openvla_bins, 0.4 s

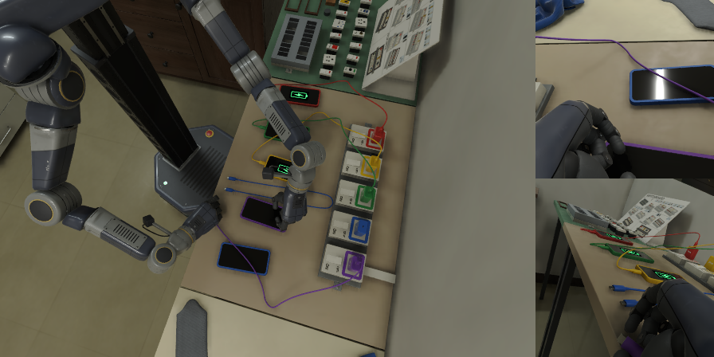R -187 90 960, 12 -16 98, 70 -69 -20, 9, tips 17 29 106, 18 64 107, 6 43 75, -10 40 66, -22 40 59. L 24 106 890, -41 25 88, -18 -96 19, 11, tips 17 -29 106, 18 -65 108, 7 -44 74, -10 -41 66, -21 -39 59. Base. Camera 920, -4 -36 -93

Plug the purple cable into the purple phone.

129 138 116 118 118 140 22 128 128 128 128 128 128 128 128 128 128 128 128 128 128 128 128 128 128 128 128 128 29 128 128 128 128 128 128 128 128 128 128 128 128 128 128 128 128 128 128
